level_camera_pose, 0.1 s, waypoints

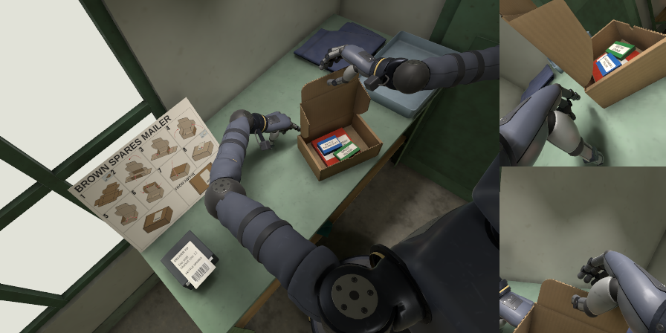R 131 611 640, -60 75 28, -31 -54 78, 31, tips 15 24 124, 21 70 126, 4 70 125, -13 70 122, -28 73 109. L 3 867 616, 15 98 8, -87 17 -46, 72, tips 15 12 123, 15 -106 124, 6 -44 74, -10 -40 66, -22 -39 59. Camera 1712, -12 86 50, 99 14 0
R533653410440575528469446578031t500500500i500500500m500500500r500500500l500500500 L501717404515598508413517454072t500500500i500500500m500500500r500500500l500500500

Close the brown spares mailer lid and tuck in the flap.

R533658410439572533471441575031m500500499l500501500 L501717404515598508413517454071m500500501r500500499l501500501
